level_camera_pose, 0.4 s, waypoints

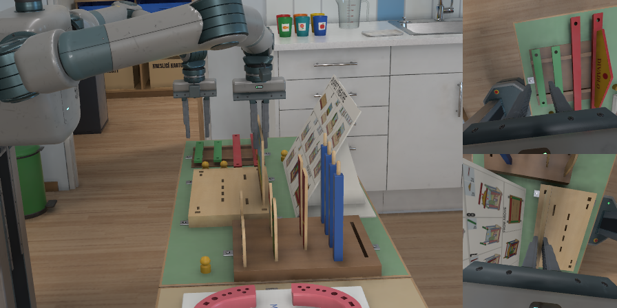R 52 532 1704, 0 100 0, -100 0 -1, 12. L -128 606 2067, 0 100 0, 100 0 1, 46. Base. Camera 660, -1 31 95, 100 4 0
R513633676500600500400500499012 L468651767500600500600500501046 B500500500

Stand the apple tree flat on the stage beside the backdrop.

R513620676500600500400500499012
